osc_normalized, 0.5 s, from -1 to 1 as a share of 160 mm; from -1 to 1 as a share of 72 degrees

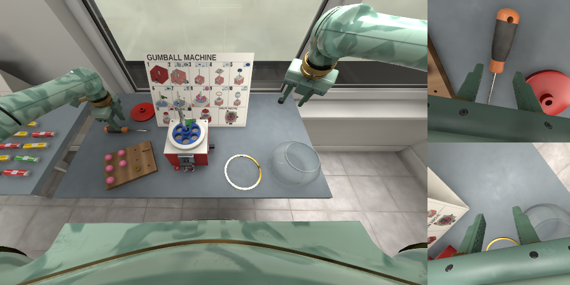R 514 -265 224, 19 -11 -98, -51 -86 0, 42. L 549 409 61, -1 7 -100, 100 -1 -1, 46. Base. Head 0 60. Camera 157 0 558, 50 0 -86, -1 -100 0

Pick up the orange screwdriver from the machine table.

[0.000, 0.000, 0.000, 0.000, 0.000, 0.000, 0.23, -0.011, -0.003, -0.230, -0.007, 0.000, -0.007, 0.16, 0.000, 0.000, 0.000, 0.000, 0.000]
